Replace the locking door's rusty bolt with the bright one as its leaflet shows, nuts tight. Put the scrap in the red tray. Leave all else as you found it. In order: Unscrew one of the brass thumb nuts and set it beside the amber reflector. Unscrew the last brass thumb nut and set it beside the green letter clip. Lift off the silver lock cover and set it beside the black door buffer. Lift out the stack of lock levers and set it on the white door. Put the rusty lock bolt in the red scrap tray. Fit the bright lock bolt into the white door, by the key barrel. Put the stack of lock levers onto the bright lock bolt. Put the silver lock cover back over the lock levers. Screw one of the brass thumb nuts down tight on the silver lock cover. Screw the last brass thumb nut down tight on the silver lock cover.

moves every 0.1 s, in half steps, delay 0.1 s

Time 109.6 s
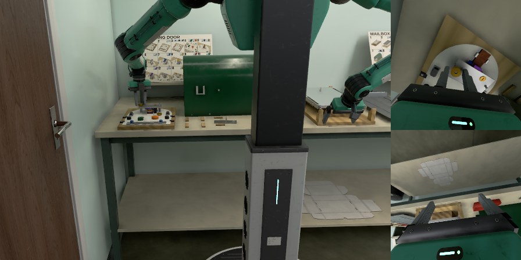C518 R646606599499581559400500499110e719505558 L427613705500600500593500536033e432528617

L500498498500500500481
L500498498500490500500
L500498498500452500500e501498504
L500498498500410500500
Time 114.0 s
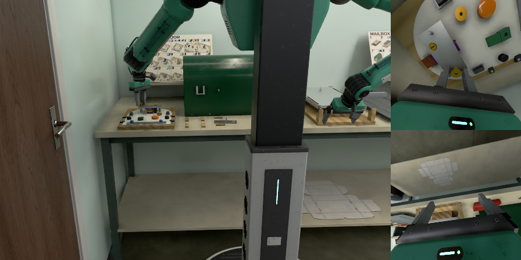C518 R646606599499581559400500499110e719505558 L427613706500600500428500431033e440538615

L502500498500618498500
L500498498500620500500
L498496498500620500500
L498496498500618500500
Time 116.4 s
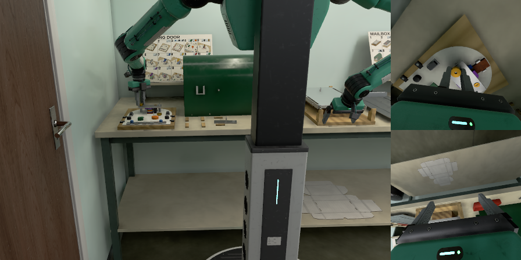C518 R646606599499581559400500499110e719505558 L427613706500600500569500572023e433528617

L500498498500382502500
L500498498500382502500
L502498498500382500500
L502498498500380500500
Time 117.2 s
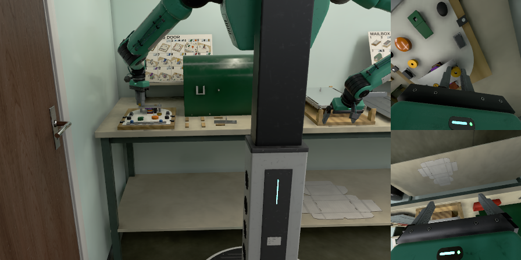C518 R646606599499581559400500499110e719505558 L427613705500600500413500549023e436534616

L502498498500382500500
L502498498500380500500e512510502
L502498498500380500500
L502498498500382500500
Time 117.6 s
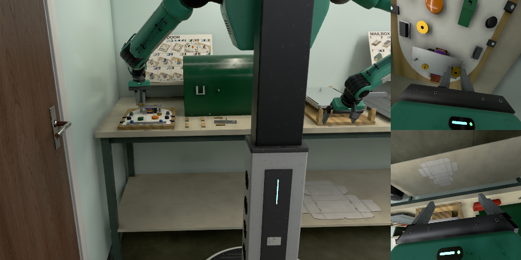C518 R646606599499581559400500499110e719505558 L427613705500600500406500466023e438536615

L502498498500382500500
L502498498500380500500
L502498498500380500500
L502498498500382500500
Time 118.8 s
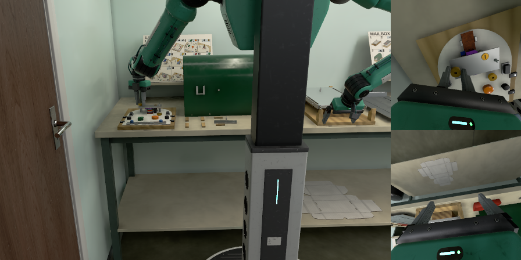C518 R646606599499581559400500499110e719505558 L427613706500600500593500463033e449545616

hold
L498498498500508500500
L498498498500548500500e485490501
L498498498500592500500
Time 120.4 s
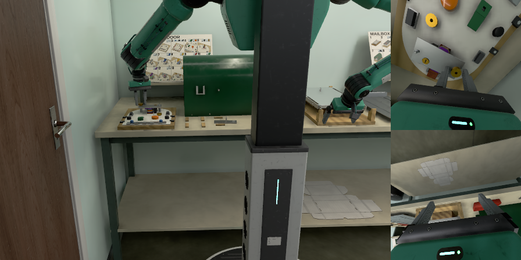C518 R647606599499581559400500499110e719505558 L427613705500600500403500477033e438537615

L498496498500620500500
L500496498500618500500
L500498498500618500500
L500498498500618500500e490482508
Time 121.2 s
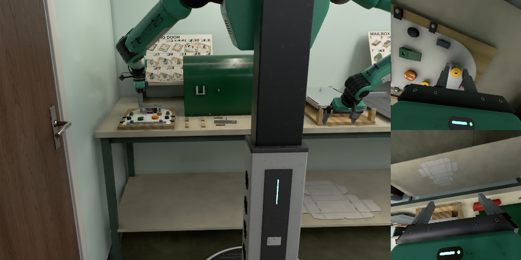C518 R646606599499581559400500499110e719505558 L427613706500600500502500600033e433530616

L500498498500620500500
L500498498500620500500
L498498498500618500500
L500498498500612500500
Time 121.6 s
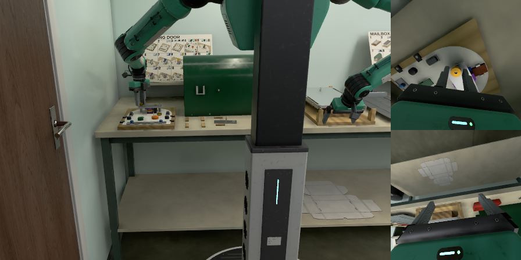C518 R646606599499581559400500499110e719505558 L427613706500600500577500563033e432528617

L500498498500572500500
hold
hold
hold
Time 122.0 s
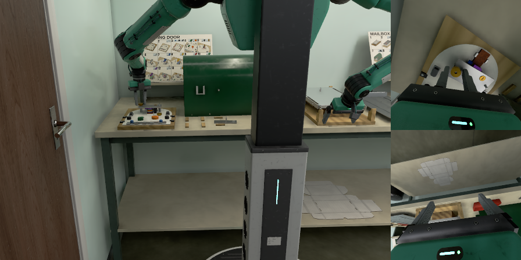C518 R646606599499581559400500499110e719505558 L427613706500600500593500536033e432527617

L500498498500498500481
L500498498500490500500
L500498498500452500500
L500498498500412500500e504502503
L500498498500388500500
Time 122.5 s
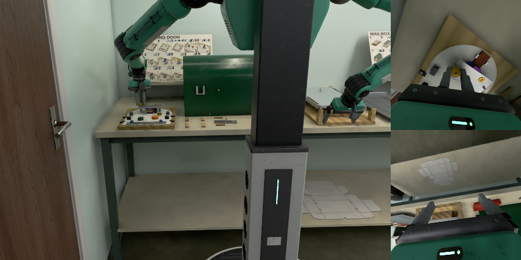C518 R646606599499581559400500499110e719505558 L427613706500600500583500556023e432528617

L500498498500382500500
L500498498500380500500
L500498498500380500500
L500498498502382500500
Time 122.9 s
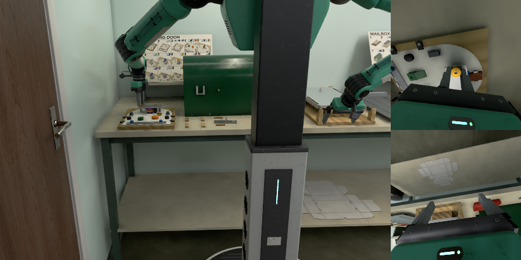C518 R646606599499581559400500499110e719505558 L427612706500600500523500597023e433529617

L500498498502382500500
L500498498500382500500
L502498498500382500500
L502498498500380500500
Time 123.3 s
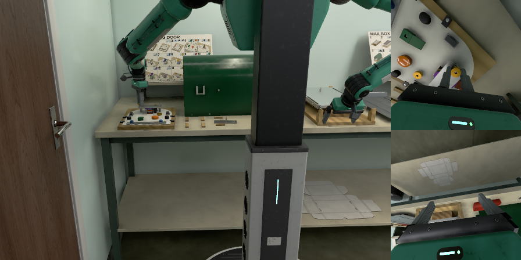C518 R646606599499581559400500499110e719505558 L427612706500600500442500581023e435532616

L502498498500380500500
L502498498500380500500e510508502
L502498498500382500500
L502498498500382500500
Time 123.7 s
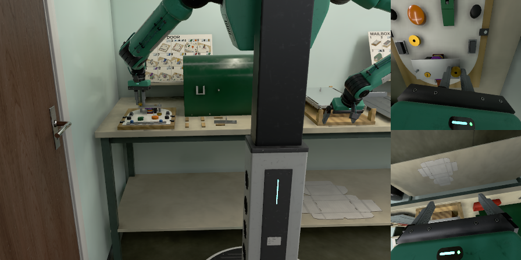C518 R646606599499581559400500499110e719505558 L427612705500600500400500508023e437535615

L502498498500382500500
L502498498500382502500
L502498498500382502500
L502498498500382500500
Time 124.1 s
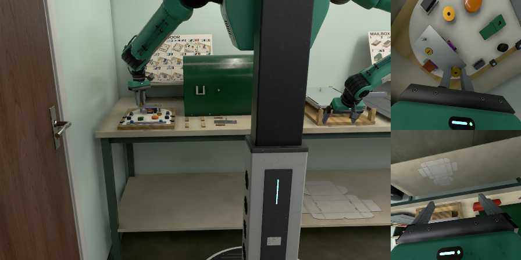C518 R646606599499581559400500499110e719505558 L427612705500600500429500430023e439538615

L502498498500382500500
L502498498500380500500
L502498498500380500500e518510503
L502498498500380500500
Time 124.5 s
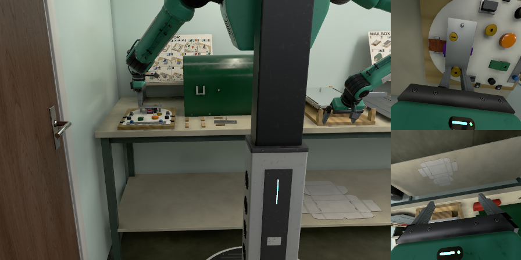C518 R646606599499581559400500499110e719505558 L427612705500600500517500401023e444542615

L504498499500382500500
L504498499500382500500
L504498499500388500510
L504498499500428500500
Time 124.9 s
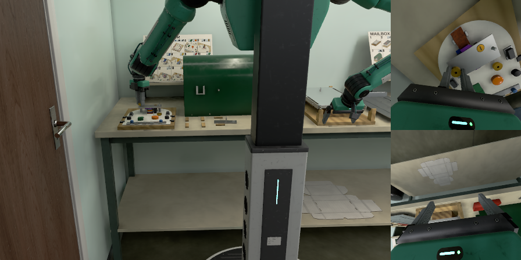C518 R646606599499581559400500499110e719505558 L427612705500600500580500440023e447544616

hold
hold
L498498498500508500500
L498498498500548500500
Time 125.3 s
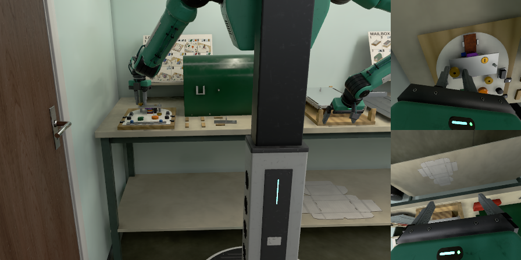C518 R647606599499581559400500499110e719505558 L427612706500600500594500467033e450545616

L498498498500592500500
L498498498502614500500e474482497
L500498498500618498500
L498498498500618498500
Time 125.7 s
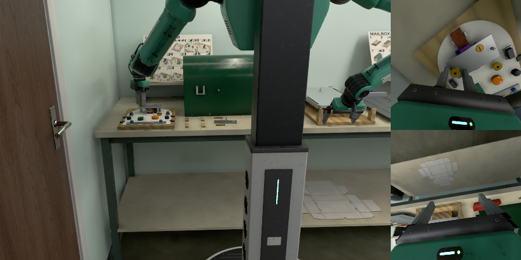C518 R647606599499581559400500499110e719505558 L427612706500600500556500417033e445542615

L500498498500618498500
L499498496500618500500
L500498498500618500500
L498498498500618500500
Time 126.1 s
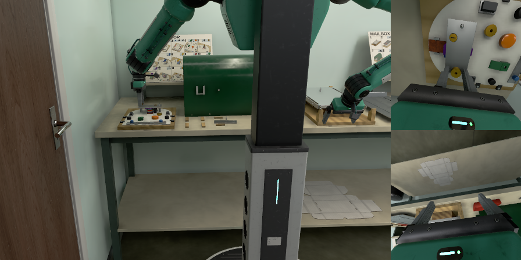C518 R646606599499581559400500499110e719505558 L427612705500600500474500404033e442540615

L498496498500620498500
L500496498500620498500e481480504
L498498498500618500500
L498498498500618500500
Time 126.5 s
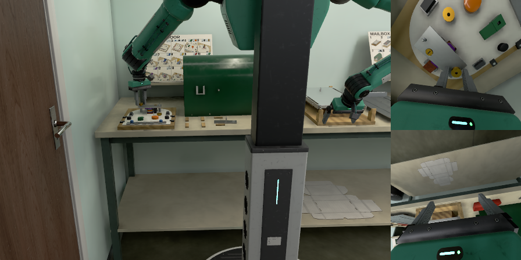C518 R646606599499581559400500499110e719505558 L427612706500600500415500448033e439537615

L500498498500618500500
L500498498500618500500
L500498498500618500500
L500496498500618498500
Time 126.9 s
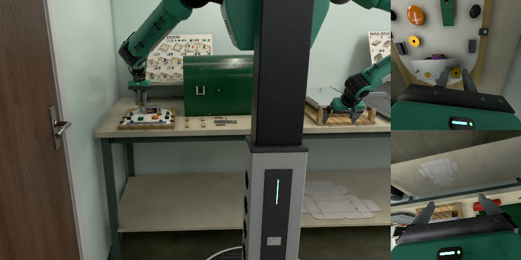C518 R646606599499581559400500499110e719505558 L427612705500600500405500530033e436534615

L498496498500620500500
L498498498500618500500
L500498498500618500500
L500498498500620500500
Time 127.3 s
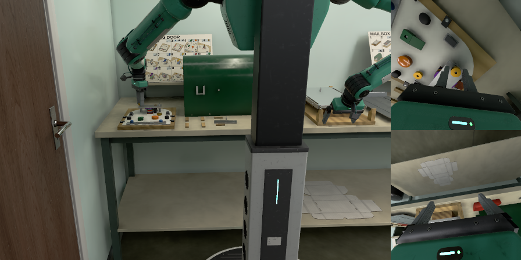C518 R646606599499581559400500499110e719505558 L427612706500600500461500592033e434531616

L500498498500620500500e493482507
L500498498500618500500
L498498498500618500500
L500498498500618498500
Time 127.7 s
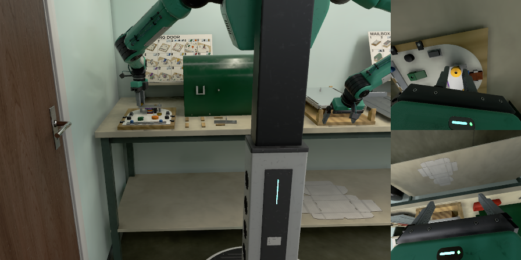C518 R646606599499581559400500499110e719505558 L427612706500600500544500590033e432528617

L500496498500610498500
L500498498500572500500
L500498498500528500500
hold
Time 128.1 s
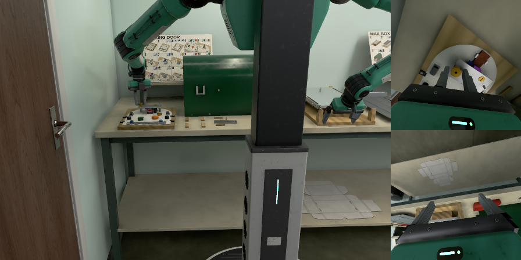C518 R646606599499581559400500499110e719505558 L427612706500600500593500538033e432527617

hold
L500498498500498500481
L501498496500490500500
L500498498500452500500
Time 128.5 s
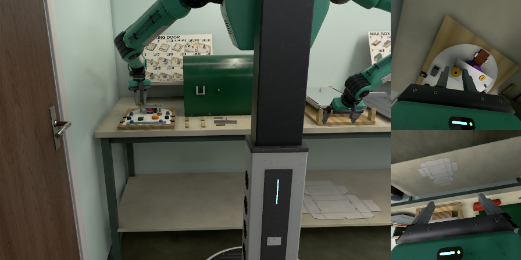C518 R646606599499581559400500499110e719505558 L427612706500600500593500536024e432527617

L500498498500410500500
L500498498500388500500
L500498498500384502500
L500498498500382502500
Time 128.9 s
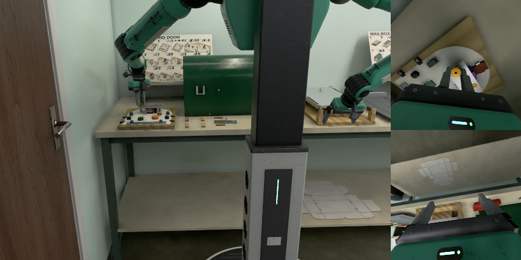C518 R646606599499581559400500499110e719505558 L427612706501600500562500579024e433528617

L500498498500380500500e506506501
L500498498500380500500
L500498498500380500500
L500498498500382500500
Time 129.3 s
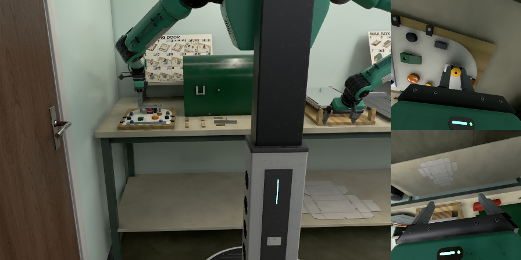C518 R646606599499581559400500499110e719505558 L427612706500600500480500598024e434530616

L502498498500382500500
L502498498500382500500
L502498498500382500500
L502498498500382500500
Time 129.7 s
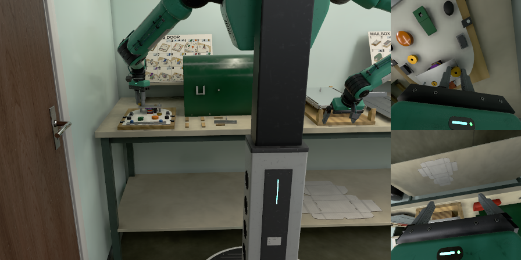C518 R646606599499581559400500499110e719505558 L427612705500600500408500540024e436534616

L502498498500380500500
L502498498500380502500
L502498498500382502500e512510502
L502498498500382500500
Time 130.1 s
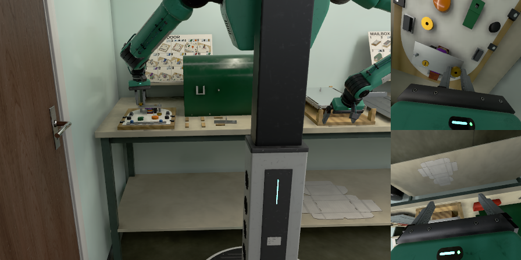C518 R646606599499581559400500499110e719505558 L427612705500600500406500466024e438536615

L502498498502382500500
L502498498500382500500
L500496498500382500500
L500496498500380500500
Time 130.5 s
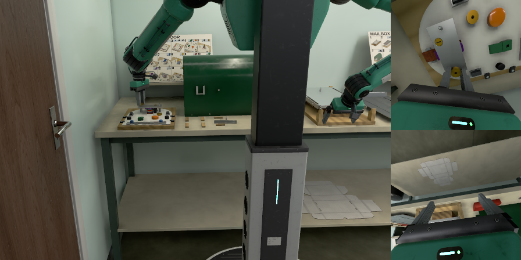C518 R646606599499581559400500499110e719505558 L427612706500600500474500404023e442540615

L502494498502380502500
L502494498502382500500
L502496498500390500500e518510503
L501496496500430500500
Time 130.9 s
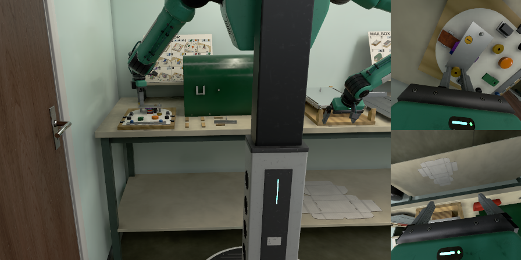C518 R646606599499581559400500499110e719505558 L427611706500600500547501412023e445543615

L500496498500472500500
hold
L502498498
L502496498
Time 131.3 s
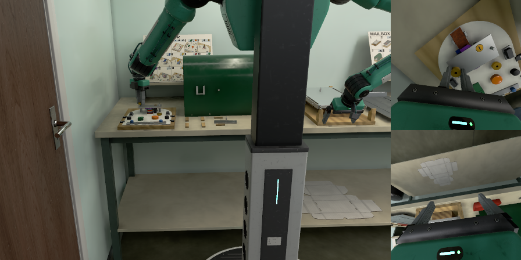C518 R646606599499581559400500499110e719505558 L427611705500600500572500431023e446544615

L502486498
L501476496500502500500
L501470484500512500500
L500476469500520500500
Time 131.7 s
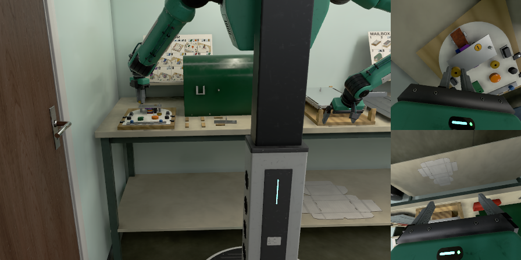C518 R647606599499581559400500499110e719505558 L427607705500600500570500429023e444544613

L498496449500528500500
L494520436498532500500
L496540438498530500500
L497550451498526500500
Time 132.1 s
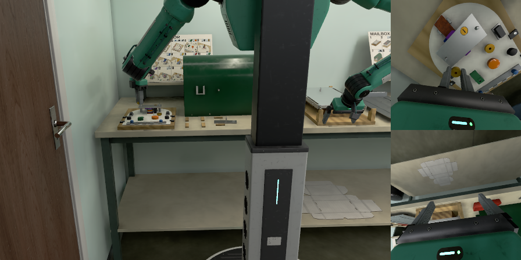C518 R646606598499581559400500499110e719505558 L426611693499600500554500416023e439547602

L499548461500524500500
L497536471500520500500
L499518484500512500500
hold
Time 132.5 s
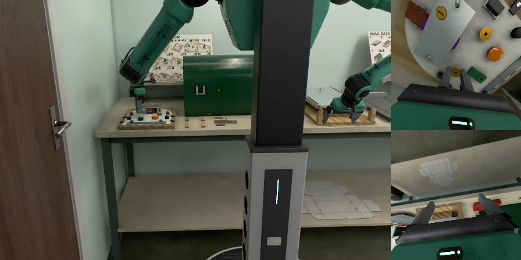C518 R646606599499581559400500499110e719505558 L426619688499600500541500409023e439549597

hold
hold
L498506498
L498516498
L498514498502500498500
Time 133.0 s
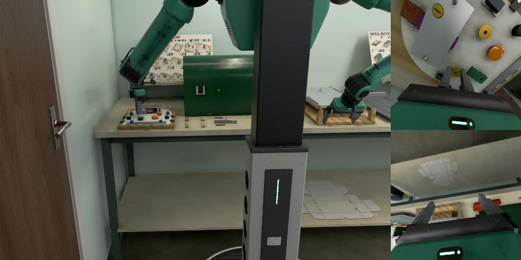C518 R646606599499581559400500499110e719505558 L426621687500600499541500409023e439549597

L500506500502500500512
hold
L500498498500500500500
hold
